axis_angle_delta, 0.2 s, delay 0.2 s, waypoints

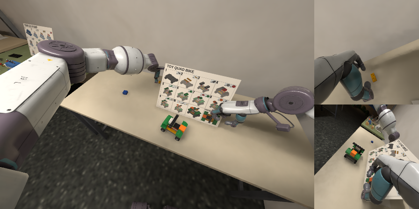R 529 -293 129, 1 0 -100, 46 89 0, 11, tips 24 36 133, 26 80 135, 8 55 93. L 972 89 29, 0 -1 -100, -100 5 0, 26, tips 24 -26 134, 25 -90 135, 9 -54 93. Base. Head 6 51. Camera 218 9 605, 63 7 -77, 11 -99 0

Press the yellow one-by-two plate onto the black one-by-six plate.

right rotation: 0.85 -0.52 0.03 0.2; gripper: 1.2; thumb: 0.0 0.0 0.0; index: 0.1 0.0 0.0; middle: 0.0 0.0 0.0
left position: 0.0 -1.4 -3.2; rotation: 0.31 -0.06 0.95 0.3; gripper: 2.6; thumb: 0.0 0.0 0.0; index: -0.1 0.0 0.0; middle: -0.1 0.0 -0.1
base: 0.0 0.0 0.0
head: -0.4 0.0
